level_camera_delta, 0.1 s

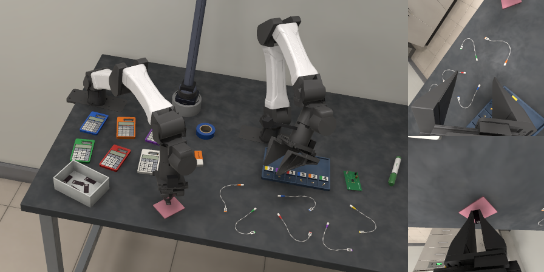R 4 1219 1114, 5 96 -26, 98 0 19, 13. L 295 1125 1165, -33 81 -49, -33 39 86, 75. Camera 1245, 6 66 75, 100 -9 0

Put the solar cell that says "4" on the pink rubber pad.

R502508500503500501490 L500500500
